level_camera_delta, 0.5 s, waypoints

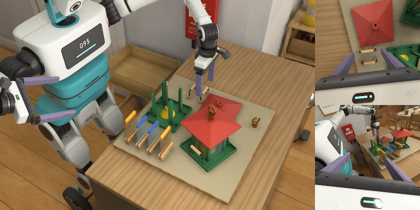R -347 733 782, 71 41 57, 46 33 -82, 128. L 156 929 1026, 0 100 -1, -54 -1 -84, 98. Base. Camera 1878, -3 71 70, 100 5 0

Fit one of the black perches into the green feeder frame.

R500500500 L500536499 B500500500
